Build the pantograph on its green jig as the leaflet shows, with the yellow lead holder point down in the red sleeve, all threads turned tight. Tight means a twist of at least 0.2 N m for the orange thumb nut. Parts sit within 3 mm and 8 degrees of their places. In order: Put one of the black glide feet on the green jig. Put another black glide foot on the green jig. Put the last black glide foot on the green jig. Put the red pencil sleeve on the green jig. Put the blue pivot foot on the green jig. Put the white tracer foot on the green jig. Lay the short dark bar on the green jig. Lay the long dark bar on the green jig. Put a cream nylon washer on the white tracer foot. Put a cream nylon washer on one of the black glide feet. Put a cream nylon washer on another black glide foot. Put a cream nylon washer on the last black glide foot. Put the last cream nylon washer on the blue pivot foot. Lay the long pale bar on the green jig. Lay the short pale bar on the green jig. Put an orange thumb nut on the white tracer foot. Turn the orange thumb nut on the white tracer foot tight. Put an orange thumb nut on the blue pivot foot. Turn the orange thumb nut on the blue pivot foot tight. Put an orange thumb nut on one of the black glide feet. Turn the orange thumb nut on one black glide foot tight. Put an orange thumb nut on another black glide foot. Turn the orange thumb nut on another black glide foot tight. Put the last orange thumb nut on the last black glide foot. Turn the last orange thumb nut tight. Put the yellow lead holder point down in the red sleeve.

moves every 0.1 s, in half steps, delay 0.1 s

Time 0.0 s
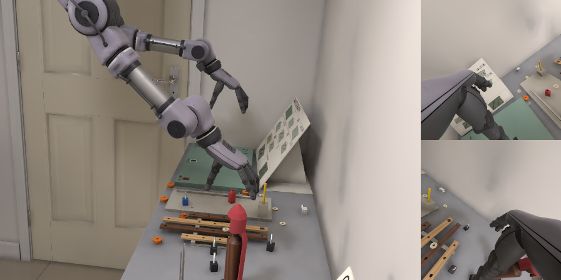C518 R518621524500600500599500490096t515488623i526605624m505606625r484606622l460602603e436517518 L518599648500600500401500510096t515512623i526395624m505394625r484394622l460398603e415535645

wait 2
Re494508500 L500502500
Re491510501 L500504500
R500502500e494508500
Re500504500
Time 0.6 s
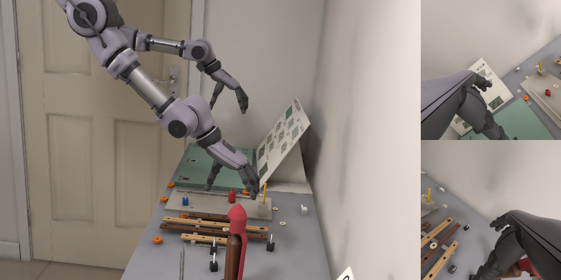C518 R518621524500600500599500490096t515488623i526605624m505606625r484606622l460602603e435518518 L518600648500600500401500510096t515512623i526395624m505394625r484394622l460398603e416535645

hold
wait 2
Lm500510500r500504501
Lm500534493r502523499l503512505
Lm500555471r505557480l509542503
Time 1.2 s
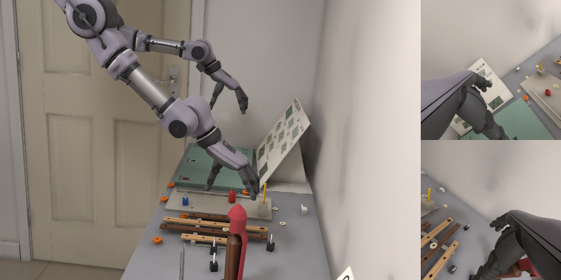C518 R519621524500600500599500490096t515488623i526605624m505606625r484606622l460602603e435519518 L518600648500600500401500510096t515512623i526395624m505400625r484396622l460398603e415536645

Li500501500m500550457r504560455l513562480
Lm500528461r502539449l509549456
Ll504522455
Li500499500m500503492
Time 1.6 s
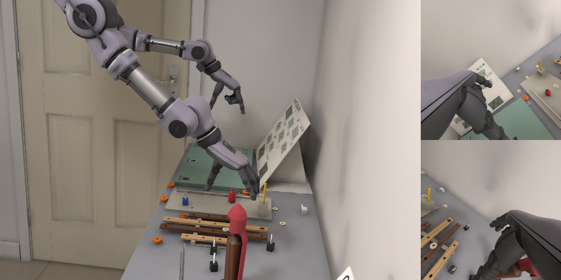C518 R519621524500600500599500490096t515488623i526605624m505606625r484606622l460602603e435519518 L518600648500600500401500510071t515512623i526396625m505456582r489460575l473463576e415536645

Lm500500495r500500494
R504496495499500497500 L500494500500498500500t500498501i499507501l500500497
R518480482497500490500 L498478499500490500500t500495501i499511501m500499497
R533462466494500483500 L496466500500482500500t500491501i499512500
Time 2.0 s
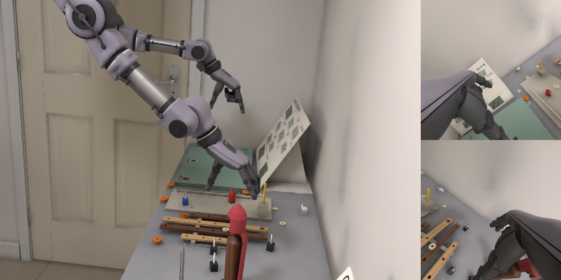C518 R520620523501600500599498490096t515488623i526605624m505606625r484606622l460602603e434519518 L518599648500600500400500509069t515511623i525399626m505456575r489460566l473462560e415536645

R543442453493502475500 L494468500500472500500t500489501i499510500
R547424448491502470500 L494478500500468500500t500488501i499510500
R540412449489500469500 L494490498500472500500i499510500
R526408452487498469500 L497494501502478501500t500496498i499511500
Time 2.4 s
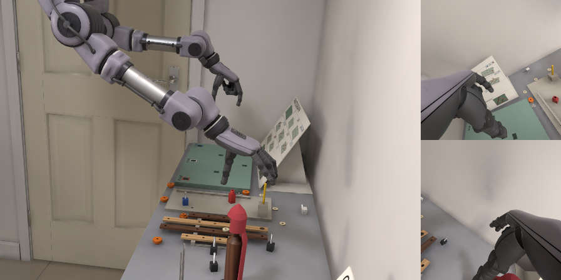C518 R529606513520598494597480489096t515488623i526605624m505606625r484606622l460602603e427524515 L517593648500600499401500489048t515498625i524413626m505456574r489460566l473462559e412537642

R491418453486496471500 L500498500502488501500t500495499i499511500
R455430456483494472500 Lt500492500i499511500
R422440468483492478500 Lt500490500i499510500
R407442484484490481500 L497500501500500500500t500489500i500505500
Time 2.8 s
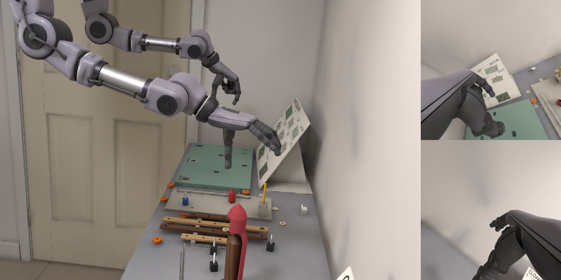C518 R526589503539591484591459496096t515488623i526605624m505606625r484606622l460602603e411531510 L517592648500600500402500481035t515491624i523427626m505456574r489460566l473462559e412537640

R402438501485486483500 Lt500491500i500503500
R404436517487484484500 Lt500491500
R409432532488482487500 Lt500500499i500503500
R413432538492482488500 Lt501488498i499515496m500500498r500500498l500500499
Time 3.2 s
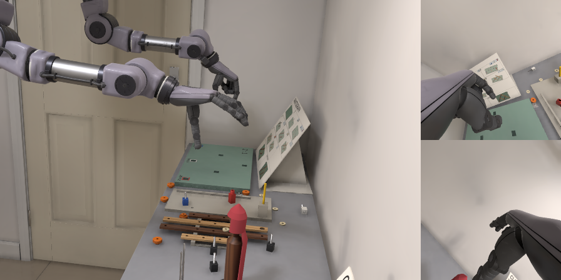C518 R507575504552583480585449510096t515488623i526605624m505606625r484606622l460602603e384535504 L517592648500600500402500481021t515480624i522431626m505456574r489460566l473462559e412537640

R415432545494482489500 Lt500499500i500501500m500501500r500500501l500500501
R419434549495482491500 Lt499497501i500497501m500500501r500500501l500500501
R421432556495482491500 Lt499501501m500500501l500500501
R424434555497482492500
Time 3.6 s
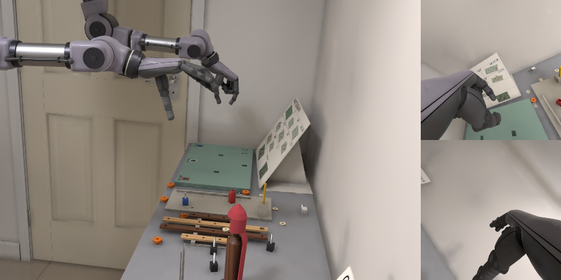C518 R490560514561578483579443523096t515488623i526605624m505606625r484606622l460602603e365532499 L517592648500600500402500481016t515476624i522434626m505457574r489460566l473462560e412537640

R425436556499482493500 Li500499500
R427436557500482494500
R429436557500482494500
R432436556502482494500
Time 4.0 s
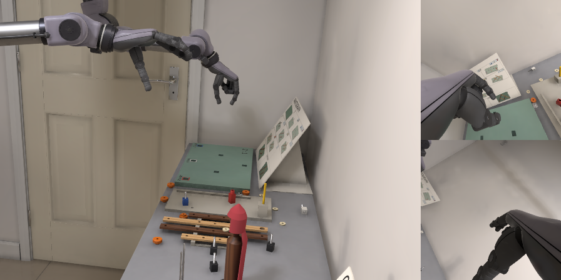C518 R474546527567574490572439534096t515488623i526605624m505606625r484606622l460602603e350527495 L517592648500600500402500481016t515476624i522432626m505456574r489460566l473462560e412537640

R438444550502484494500
R448452542502486494500
R460462534503490497500
R471472523503492499500
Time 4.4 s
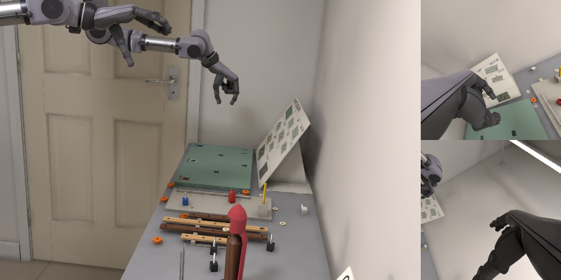C518 R462534537571571498565436541096t515488623i526605624m505606625r484606622l460602603e341520492 L517592648500600500402500481016t515476624i522432626m505456574r489460566l473462560e412537640

R485486511
hold
hold
hold
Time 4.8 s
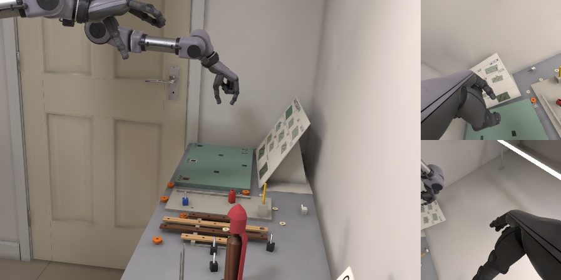C518 R459531539571571500564436542096t515488623i526605624m505606625r484606622l460602603e338518491 L517592648500600500402500481016t515476624i522432626m505456574r489460566l473462560e412537640

B503496496
B509488485
B517477472
B525466459
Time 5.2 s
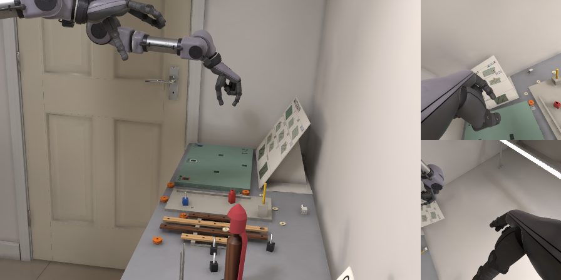C518 R459532534571571498565436540096t515488623i526605624m505606625r484606622l460602603e338518489 L520592642500600500401500484016t515476624i522432626m505456574r489460566l473462560e414537637

B531457450
B535452444
L500500500 B537448439
B536448439
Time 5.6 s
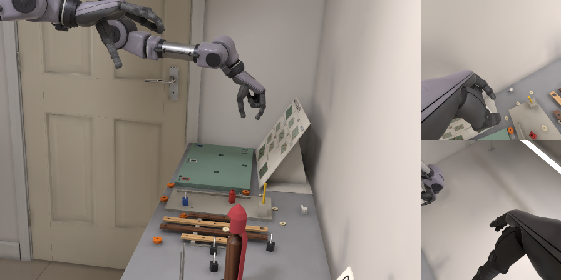C518 R462532502570571488571436530096t515488623i526605624m505606625r484606622l460602603e335518477 L538592599500600500400500499016t515476624i522432626m505456574r489460566l473462560e431537613

B534451441
B531457448
B526465458
B519474470
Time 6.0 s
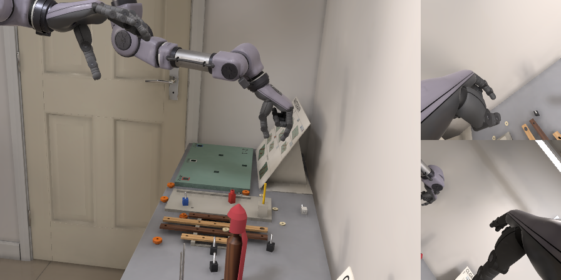C518 R458531468567571477574436518096t515488623i526605624m505606625r484606622l460602603e329518463 L549592551500600500401500515016t515476624i522432626m505456574r489460566l473462560e446537581

B510485482
hold
hold
hold
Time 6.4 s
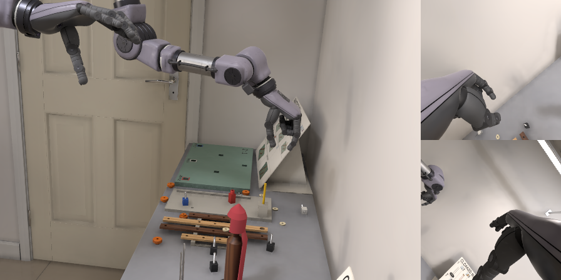C518 R456532458566571474575436514096t515488623i526605624m505606625r484606622l460602603e326518458 L550592537500600500402500520016t515476624i522432626m505456574r489460566l473462560e450537568

hold
hold
hold
R500502500 L500502500
R500508500e500508500 L500508500e500508500
